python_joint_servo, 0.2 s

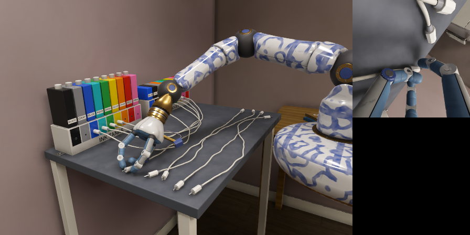R joints 19 76 66 96 -41 24 -47, 514 375 10, 0 73 -69, -1 69 73, 23, tips 0 13 126, 20 11 147, -20 12 146. Torso joints 535. Base. Camera 36 803 352, 57 -76 -31, -81 -59 -4
arm.servo_j([0.332, 1.327, 1.146, 1.670, -0.720, 0.425, -0.825])
arm.gripper.move(0.023)
arm.move_thumb(0.000, 0.013, 0.126)
arm.move_index(0.020, 0.011, 0.147)
arm.move_middle(-0.020, 0.012, 0.146)
torso.move(0.535)
base.move(0.000, 0.000, 0.000)

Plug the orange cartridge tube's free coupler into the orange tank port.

arm.servo_j([0.328, 1.330, 1.140, 1.666, -0.722, 0.421, -0.825])
arm.gripper.move(0.022)
arm.move_thumb(0.000, 0.013, 0.127)
